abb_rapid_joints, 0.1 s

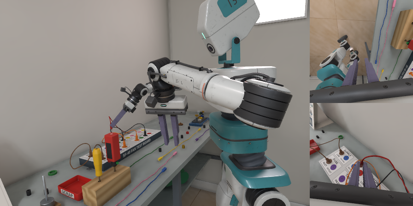R joints 88 58 -91 100 62 -52 46, 640 -269 1012, 68 14 -72, 14 -99 -7, 11. L joints 100 65 -81 119 117 -93 127, 346 214 1069, -11 -27 -96, 93 -37 0, 24. Torso joints 390. Base. Camera 403 911 1324, -1 -99 -17, -100 2 -6
T_ROB_R: MoveAbsJ [88.4,58.1,-90.8,100.5,62.1,-51.7,46.0], vmax, fine, tool0;
T_ROB_R: g_MoveTo 11.0;
T_ROB_L: MoveAbsJ [99.9,65.1,-81.2,119.4,116.6,-93.4,126.6], vmax, fine, tool0;
T_ROB_L: g_MoveTo 23.9;
Set_torso [389.9];
Set_base [0.0,0.0,0.0];

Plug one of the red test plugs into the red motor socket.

T_ROB_R: MoveAbsJ [83.2,58.0,-92.8,100.3,54.9,-45.4,44.8], vmax, fine, tool0;
T_ROB_R: g_MoveTo 0.0;
